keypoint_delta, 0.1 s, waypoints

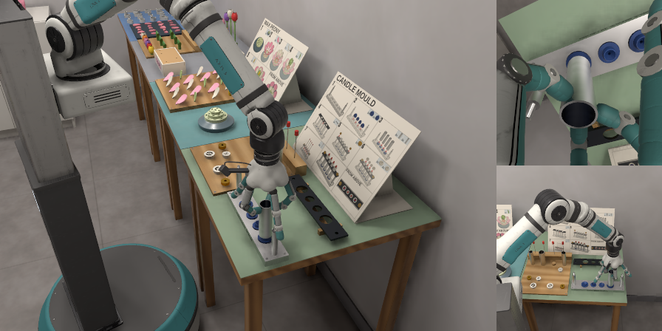R 41 694 827, 0 100 0, 82 0 58, 29, tips 0 -23 132, 94 -31 144, 13 18 132, -14 18 132, -95 -31 143. Camera 799, 0 56 83, 100 0 0

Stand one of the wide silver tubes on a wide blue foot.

R501510500510499507487500491t500504497i505499496m498497498r502495497l495499496
